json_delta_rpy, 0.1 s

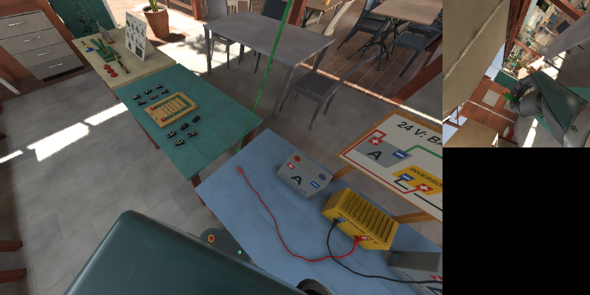R 437 22 1550, -8 98 17, 100 8 0, 8, tips 15 35 124, 23 59 125, 6 57 125, -10 43 56, -22 42 51. Base. Head 22 57. Camera 119 22 1522, 51 21 -83, 38 -93 0

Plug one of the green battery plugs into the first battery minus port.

{"arm": {"grip": 0.00}}
